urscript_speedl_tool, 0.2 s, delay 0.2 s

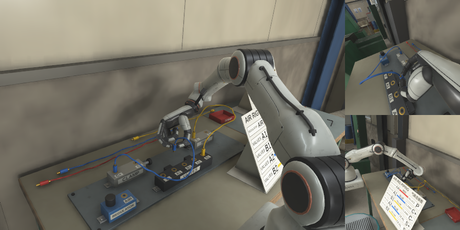R 35 520 819, 6 70 -71, -100 6 -2, 0, tips 21 51 154, 27 80 155, 8 57 91, -15 61 79, -31 60 72. Base. Camera 627, 2 42 91, 100 -5 0

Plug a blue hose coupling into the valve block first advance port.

speedl(in_tool([-0.003, 0.001, 0.012, -0.02, 0.02, -0.04]), a=5)
rq_move(255)
set_thumb([0.000, 0.000, 0.000])
set_index([0.000, 0.000, 0.000])
set_middle([0.000, 0.000, 0.000])
set_ring([0.000, 0.000, 0.000])
set_little([0.000, 0.000, 0.000])
set_base([0.000, 0.000, 0.00])
